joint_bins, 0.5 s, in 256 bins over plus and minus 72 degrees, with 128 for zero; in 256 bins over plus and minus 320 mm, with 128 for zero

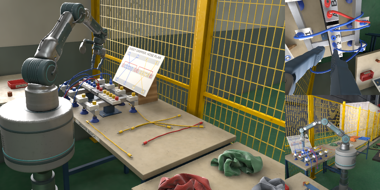R joints -46 47 72 12 65 -32, 455 504 1079, -18 8 -98, -94 29 20, 24. Torso joints 296. Base. Camera -146 -1365 1599, 44 83 -34, 89 -46 4

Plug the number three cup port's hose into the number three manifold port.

108 110 163 113 106 225 67 128 128 128 128
